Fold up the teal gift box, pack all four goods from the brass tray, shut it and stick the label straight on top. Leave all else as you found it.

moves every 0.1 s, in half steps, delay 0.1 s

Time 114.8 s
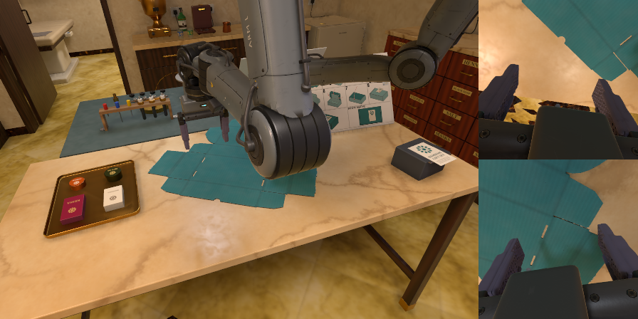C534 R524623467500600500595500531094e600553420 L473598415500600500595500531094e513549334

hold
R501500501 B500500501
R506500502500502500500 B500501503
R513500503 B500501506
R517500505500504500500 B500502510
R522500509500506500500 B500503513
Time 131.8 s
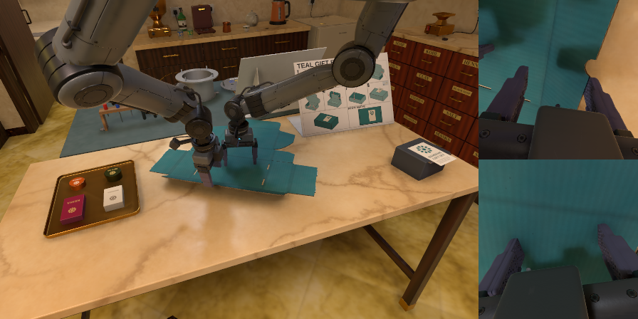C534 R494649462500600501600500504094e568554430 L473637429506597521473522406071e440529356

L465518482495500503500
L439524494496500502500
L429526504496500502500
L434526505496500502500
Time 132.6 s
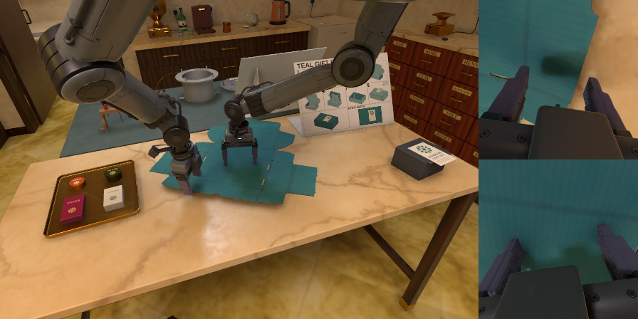C534 R494649462500600500600500504094e568553430 L456644428505598517473518405070e440528359

hold
hold
L501502496
L503504497
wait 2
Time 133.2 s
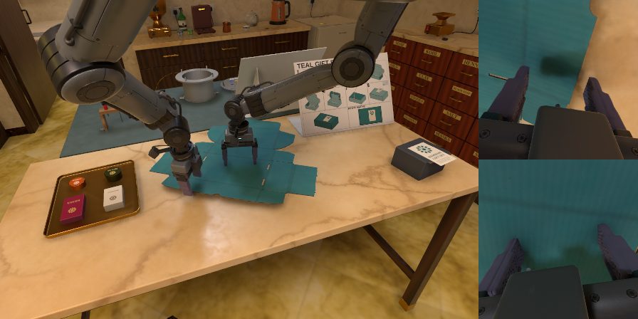C534 R494649462500600500600500504094e568553430 L456644428505598517473517405070e440528358

hold
R511518497500502500500 L501518501501500499500
R514520496 L502532507504502498500
R512520495 L506520514504502498500
L507498519507500498500
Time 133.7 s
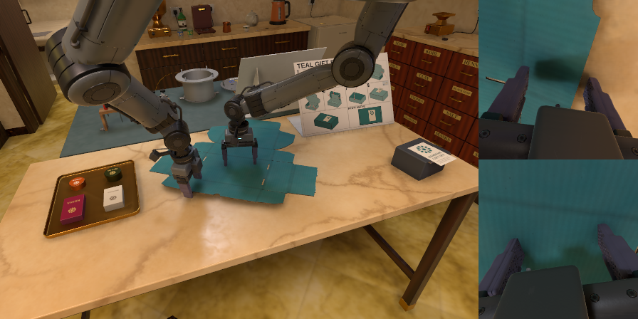C534 R494649462500600500600500504094e568554430 L456648428506598518472519406070e442530360

R514520494 L508482518515500495500
L508466512522500493500
L508454518526500491500
R512522492 L510452525526500491500e474482460
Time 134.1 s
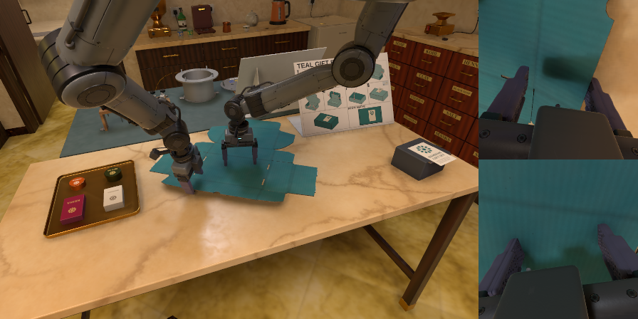C534 R494649462500600500600500504094e568554430 L457644432508596528473529408071e440529355

L513454533518500495500
L517458542511500497500
R514522491 L519464551
R512522489 L519472551
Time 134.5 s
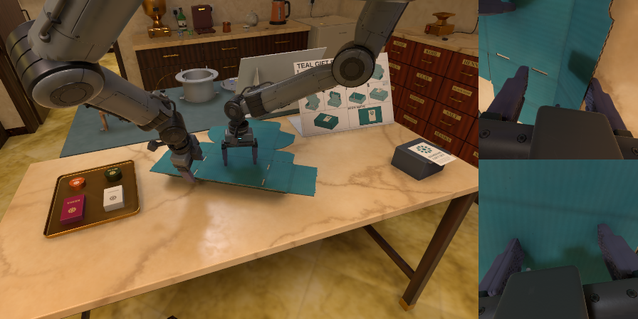C534 R494649462500600501600500504094e568553430 L458634438512591540475542413071e436526351

R513524488 L520482550
L518490548
L520500547500500500500
L520506547
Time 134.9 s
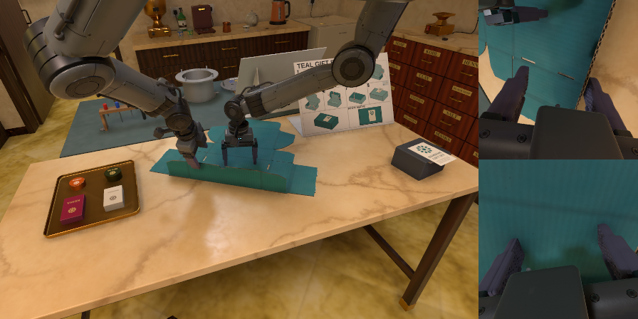C534 R494649462500600501600500504094e568553430 L462630448512591540475542413071e438526358

R513524485 L520516544
L521524540
R513524488 L517532532
L515538522
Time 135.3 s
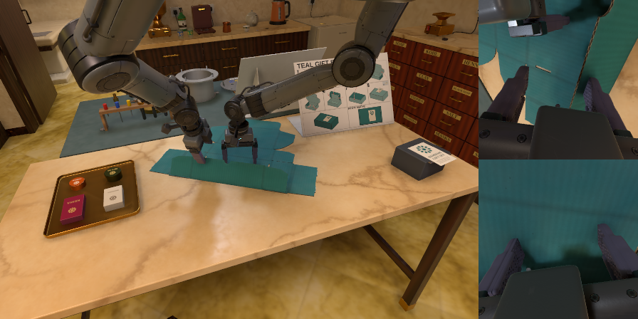C534 R494649462500600501600500504094e569553430 L465633458512591540474542413071e444528368

R512522489 L512542513
R514522491 L512548508
L510552504
R512520492 L508556499
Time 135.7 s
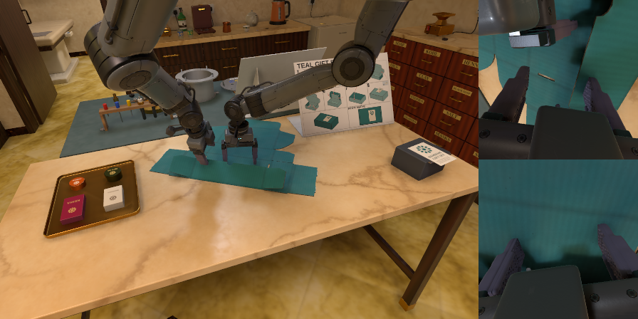C534 R494649462500600501600500504094e569553430 L466637462512591539474541412069e450529374

L508554497
L507544493
R514520494
hold
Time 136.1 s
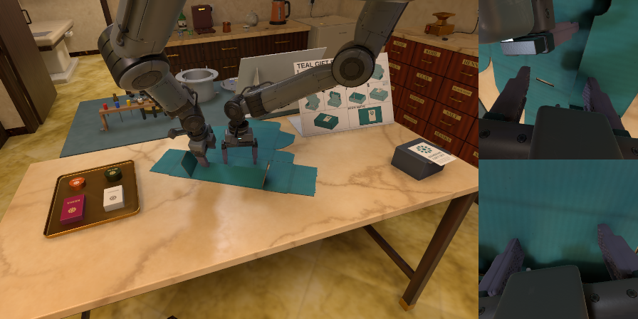C534 R494649462500600500600500504094e569553430 L466641463511592539474540412067e454531377

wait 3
L505530488
R512520492 L505514488
R514522491 L503494487
L500476479
L495462469
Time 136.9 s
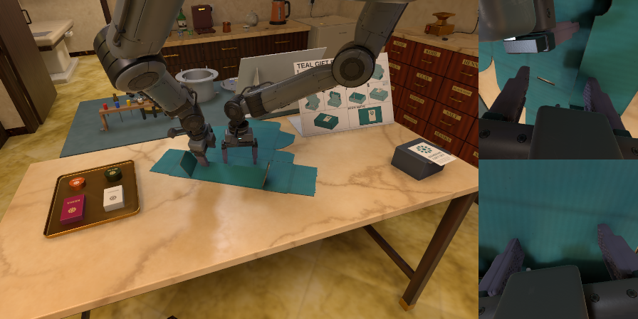C534 R494649462500600500600500504094e569554429 L466639463511591540474541413069e451530375

L491464459
R514520494 L486472453
R512520495 L486484447
L487494448
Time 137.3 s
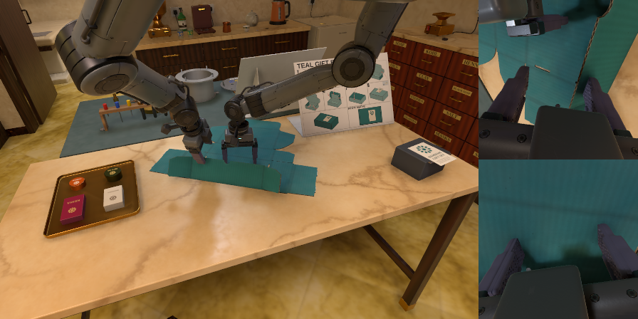C534 R494649462500600500600500504094e568554430 L464631455512591541474542413070e442527364

R512518495 L492502455e478490464
L492506464
L496504480
L502504491
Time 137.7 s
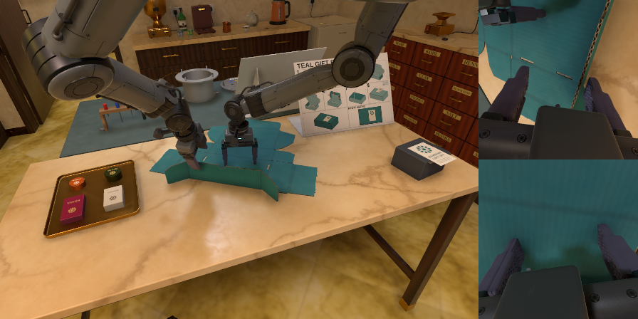C534 R494649462500600500600500504094e568554430 L461630445512591541475542413070e437525356

L503502497
hold
L504502501
R514522491 L510496519
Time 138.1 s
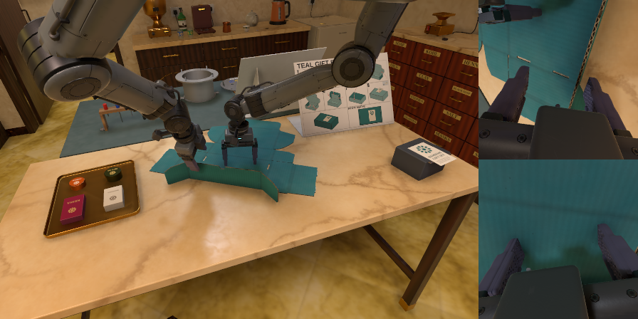C534 R494649462500600500600500504094e568554430 L461631445512591541475542413070e437525355

R513524488 L515492537
R513524485 L517498544
L518508543
R513526485 L519518539
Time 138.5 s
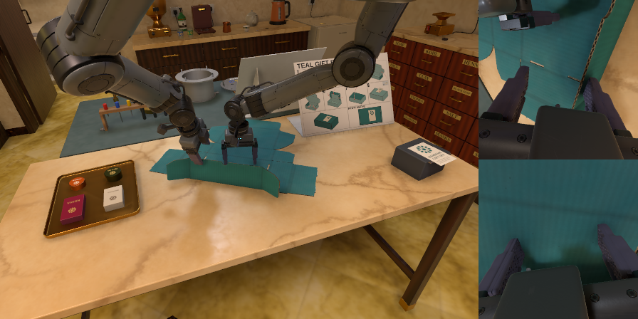C534 R494649462500600501600500504094e569554429 L463630453512591540475542413070e439526361

L518526534
L514536526
R515524486 L514540518
R513524488 L510542506
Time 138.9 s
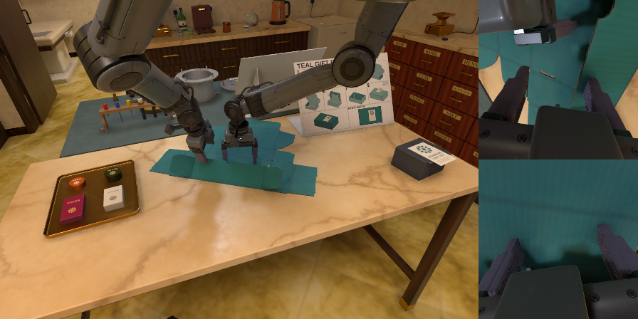C534 R494649462500600501600500504094e569554429 L466636461512591541475542413070e447529371

R514522491 L507544498
L505544494
R512520492 L503540487
L502540486
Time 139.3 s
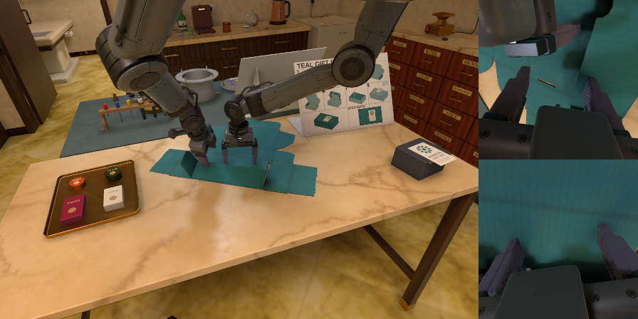C534 R494649462500600500600500504094e569553429 L467640463512591540474542413068e453531376

R514520494
L503538487
hold
hold
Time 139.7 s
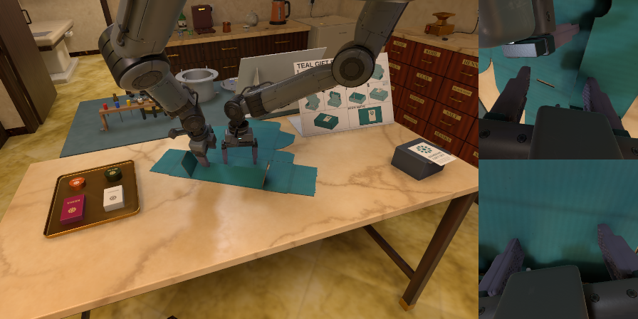C534 R494649462500600500600500504094e569553429 L466641463512592539474540412067e454531377

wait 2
L503534487
R514522491 L503516487
L502494486
L499476477
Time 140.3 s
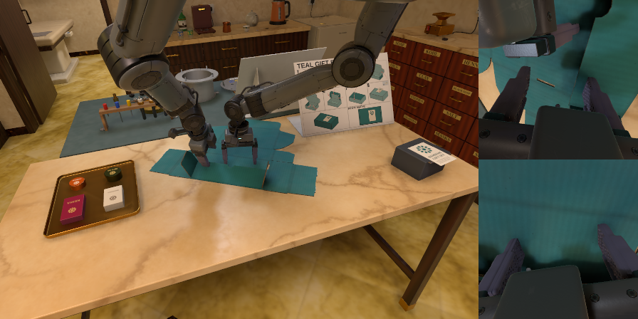C534 R494649462500600500600500504094e569554429 L466640463511592539474540412068e453531376

R514522491 L494462468
L489462461
R514522494 L485470454
R512520495 L483482447
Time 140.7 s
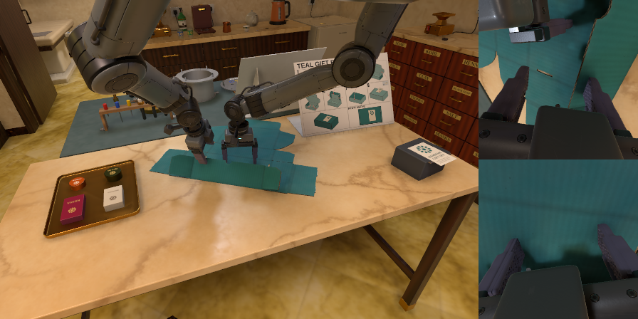C534 R494649462500600501600500504094e569554429 L465633458512591540474542413070e444528367

L486492447
L490500454
R514520496 L492504464
L496504480e491492489
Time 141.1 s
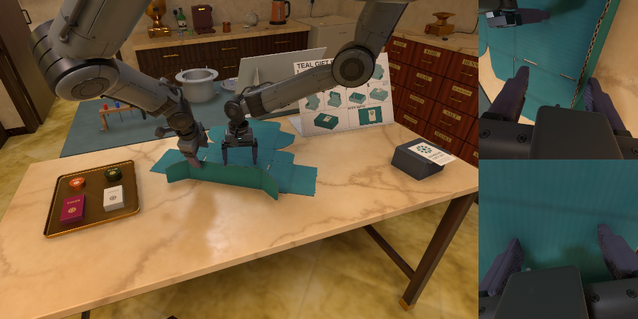C534 R494649462500600500600500504094e568554430 L462630447512591540475542413070e438526357

hold
L501502499
hold
hold
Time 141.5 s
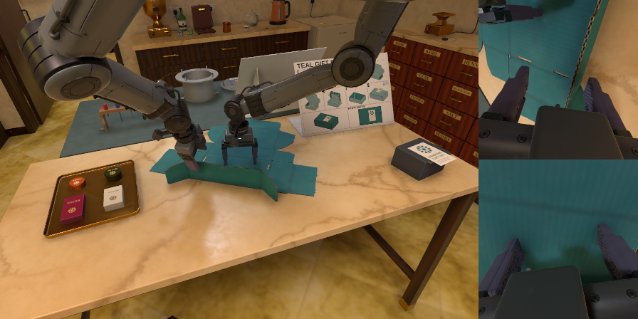C534 R494649462500600500600500504094e568553430 L461631445512591541475542413070e437525355

hold
L502512494486500504466
L501522490472500507500
L499528489461500511500
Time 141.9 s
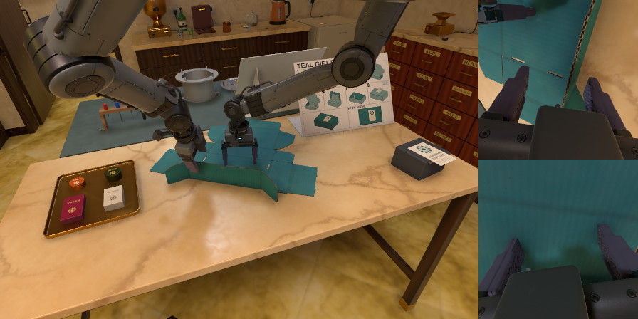C534 R494649462500600500600500504094e568553430 L461632444510594534474535410070e437525357

L498532485454500515500
L498526487458502514500
L501516490469502510460
L499508492482500505460
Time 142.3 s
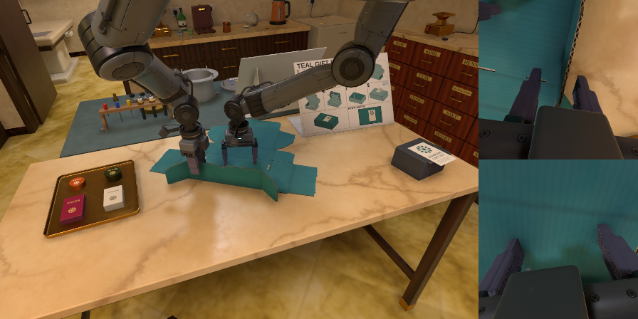C534 R494649462500600500600500504094e568553430 L460638441502600505471505404035e447526376

L504504496494500500473
L503502497500500500500
hold
hold
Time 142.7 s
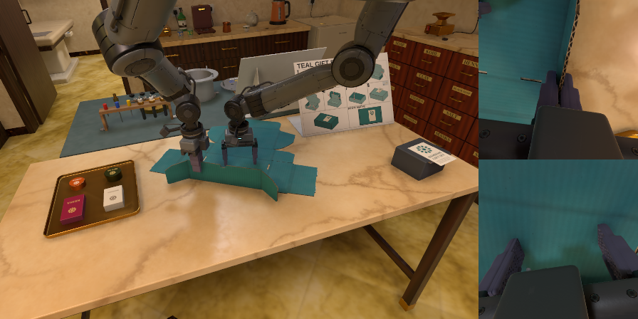C534 R494649462500600500600500504094e568553430 L459639441500600500472500404007e451525381

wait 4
L506502500
hold
hold
L504502498500500500500
hold
R511518497
R507510498
R503500500
R501494501
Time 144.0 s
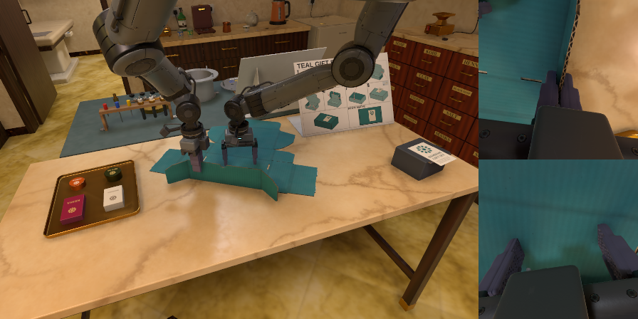C534 R494649462500600500600500504094e568553430 L459639441500600500472500404007e451525381

R500488500500502500500 L504502496
R501490493500500500500 L508502485500494500500
R503494484500494500500 L514502472500488500500
R508498475500490500500 L523502456500482500500
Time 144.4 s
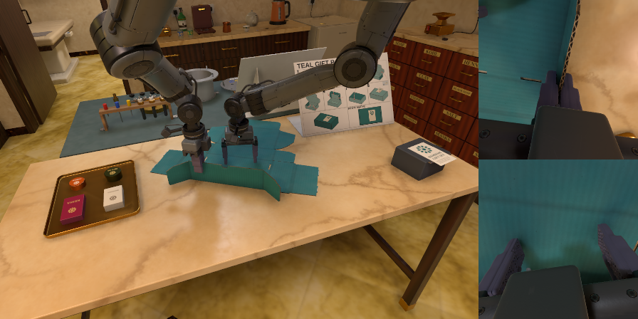C534 R494647462500600500600500504094e569554429 L461639439500600500475500403007e450526379

R508500470500488500500 L531502444499476499500
R510502461500484500500 L539502433499472499500
R512502457500482500500 L544502427499468499500
R513502452500480500500 L548502422499466499500
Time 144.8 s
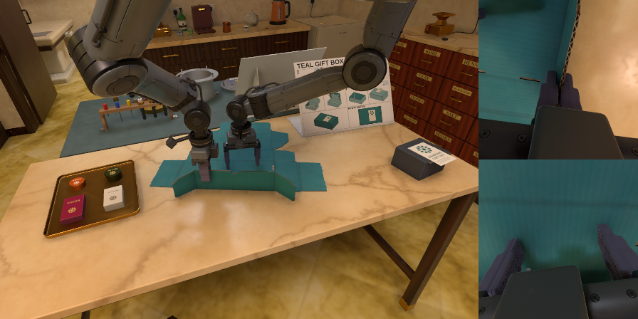C534 R496647454500600500599500515094e574555427 L469639426500600500494500400007e446529368

R514500451500480500500 L552502423499466499500
R514500451500480500500 L552502426499466499500
R513502452500482500500 L553502432500466500500
R512502460500484500500 L547502441500470500500e503514454
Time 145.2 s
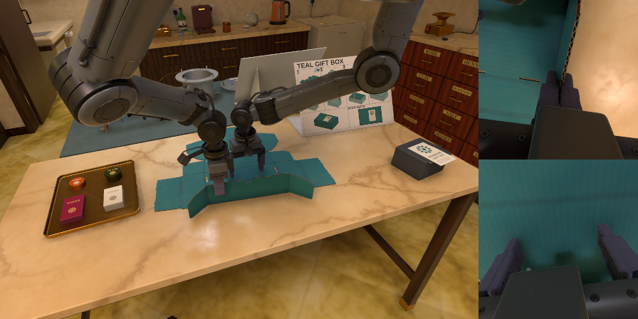C534 R500647444500600500595500530094e580556424 L480638409500600500521500402007e445534353

R511502464499486499500 L542502449499474499500
R507500471500490500500 L533502463499482499500
R504500480500492500500 L524500473500488500500
R504500490 L513500485500492500500
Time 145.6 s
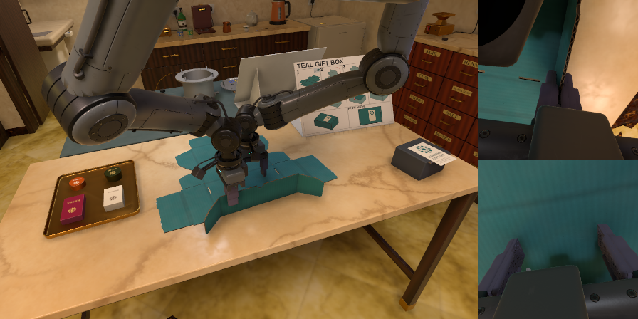C534 R502647436500600500592500539094e584556422 L489638399500600500538500408007e446537344

R500500497
hold
hold
hold
hold
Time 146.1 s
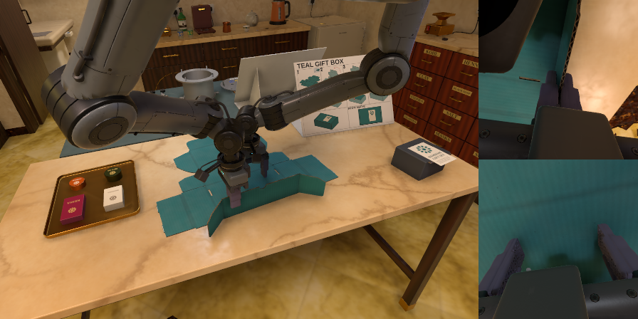C534 R502647435500600500592500540094e584556422 L490638398500600500541500409007e447538342

L497500503
hold
L496500502
hold
hold
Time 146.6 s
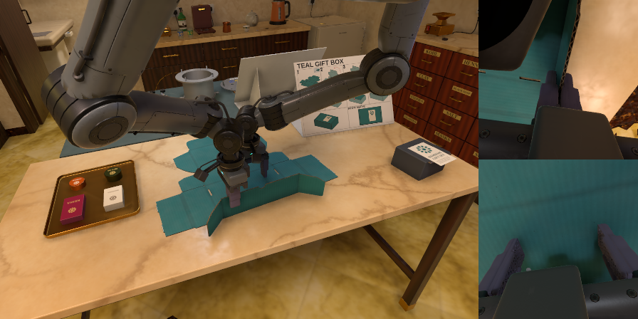C534 R502647435500600500592500540094e584556422 L489638398500600500540500409007e447538343

L500500500
R500504500
R500512503
R502518504 L500500500500500500537
R507520501 L500500503
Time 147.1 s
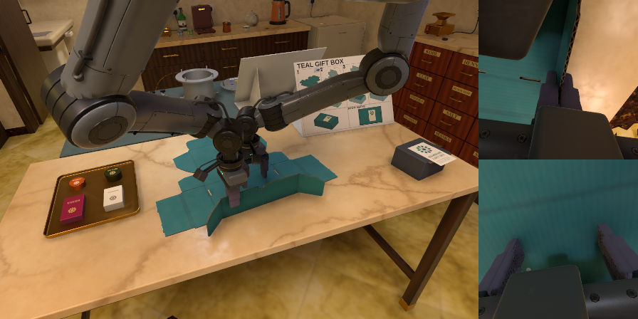C534 R502648435500600500592500540094e583556422 L489638398500600500541500409007e447537343

R510518498 L499488504500502500540
L499460501501500499540
L501448493504500501540
L503466481515500508529e487490446
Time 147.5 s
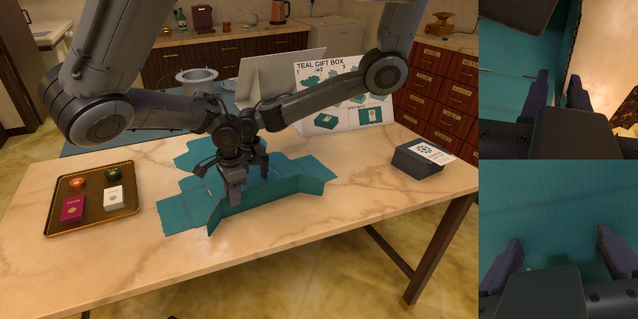C534 R502649436500600500592500540093e583556422 L489634399501600501540500408033e445537342

L505486473523500510500e487488421
L505494464526500510500
L503496460526500510500
L497498449523500510500
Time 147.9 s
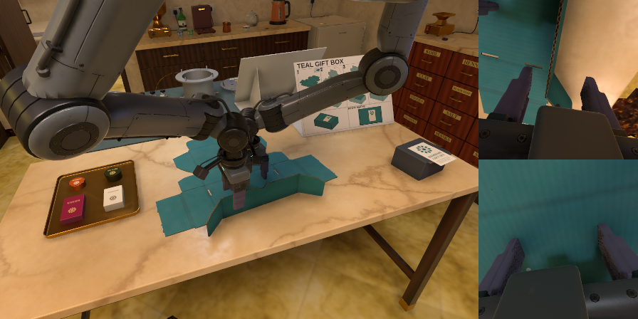C534 R502649436500600500592500540093e583556422 L490629394494599515540517410062e442533329

L491500438519500509500
L483502429513500506500
L471512415501500501500e481466464
L465534418493500496500e488474468
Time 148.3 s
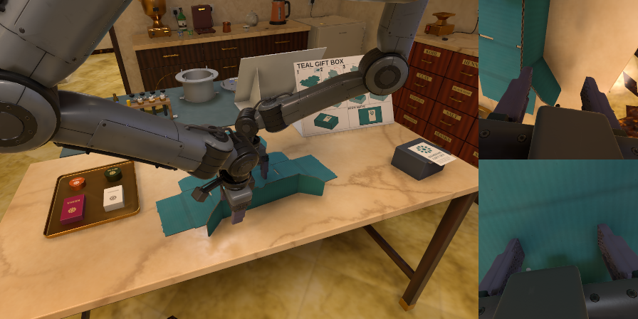C534 R502649436500600500592500540093e583556422 L488629381488595529538531413062e436525321

L477572453e510510498
L488590495
L479560530
L459522546
